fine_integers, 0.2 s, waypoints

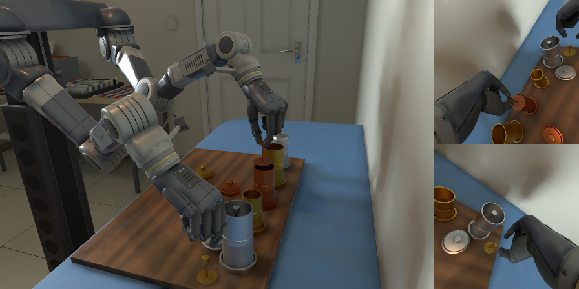R 615 -344 109, 0 0 -100, 99 -13 0, 13, tips 15 27 125, 15 67 126, 7 43 74, -10 40 66, -22 39 60. L 657 -63 187, -1 1 -100, -86 51 1, 1, tips 15 -34 125, 16 -57 126, 7 -44 68, -10 -41 61, -21 -40 55. Base. Camera 815 -765 458, -34 87 -36, 94 35 -5
61483,-34389,10891,-23631,-20649,27,1288,1486,2711,12472,1476,6651,12589,654,4347,7407,-970,3998,6584,-2162,3902,5978,65652,-6287,18672,15600,-27220,-160,129,1509,-3398,12455,1624,-5696,12552,674,-4357,6823,-974,-4078,6093,-2128,-4020,5480,0,0,0

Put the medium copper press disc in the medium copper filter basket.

61500,-33879,8796,-24066,-20121,30,1326,1497,2696,12475,1475,6544,12584,646,4356,7398,-973,3989,6583,-2112,3904,5896,65886,-6314,18455,15693,-27242,-62,0,1521,-3798,12353,1673,-5248,12438,668,-4350,6892,-993,-4009,6172,-2090,-4018,5464,-1,4,0
